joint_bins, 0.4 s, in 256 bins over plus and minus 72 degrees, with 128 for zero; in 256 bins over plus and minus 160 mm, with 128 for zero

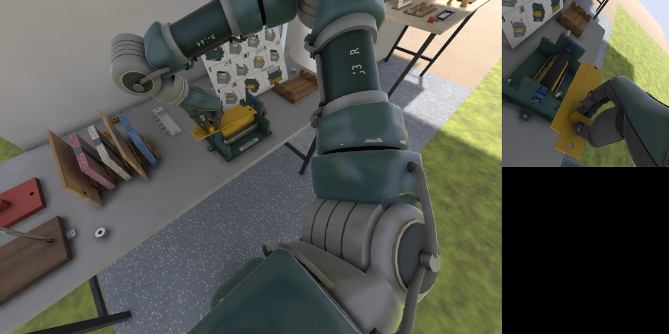R joints 125 35 -125 110 -82 103 -24, 473 -193 194, 0 1 -100, -5 -100 -1, 7, tips 15 34 124, 24 56 126, 7 56 125, -10 42 56, -22 42 51. Torso joints 637. Base. Head -39 57. Camera 106 -46 547, 42 -35 -84, -63 -77 0

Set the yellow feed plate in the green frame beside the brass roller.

131 146 122 133 113 127 113 0 128 128 128 128 128 128 128 128 128 128 128 128 128 128 128 128 128 128 128 128 128
